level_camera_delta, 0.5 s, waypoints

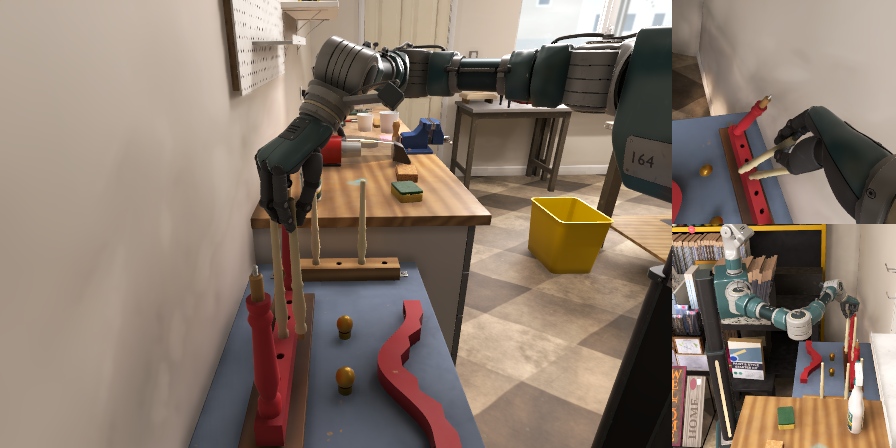R -63 219 508, -6 100 -2, -74 -5 -68, 2, tips 15 37 124, 24 57 126, 6 51 124, -10 43 56, -22 41 52. Base. Camera 1295, -1 41 91, 100 1 0

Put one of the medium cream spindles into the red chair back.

R467504492499500500498t501505499i498493498m500500500r500500500l501499501 B500500500
